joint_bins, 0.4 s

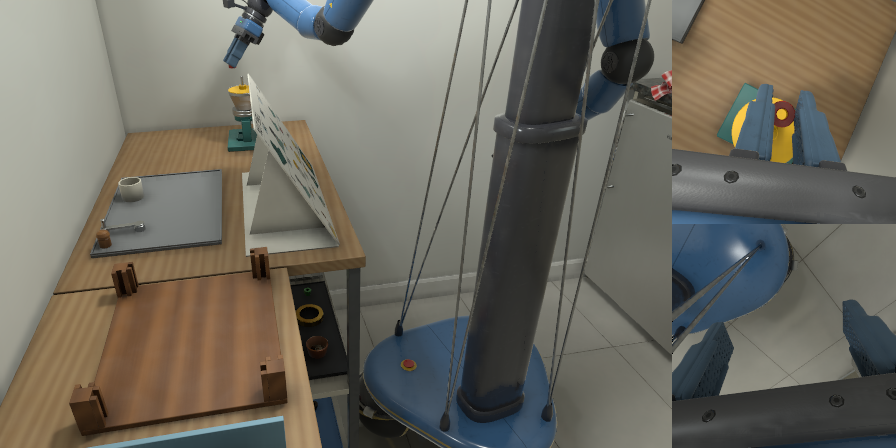R joints 0 -36 86 0 -45 130, 143 -215 722, 10 0 -100, 76 -64 8, 94. L joints 15 37 71 -36 -99 -107, 607 491 1099, -6 58 -81, 99 11 0, 21. Torso joints 827. Base. Camera -935 745 1420, 82 -30 -49, -35 -94 -2

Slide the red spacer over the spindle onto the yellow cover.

128 128 128 128 128 128 255 117 140 100 126 110 180 0 128 128 128 128
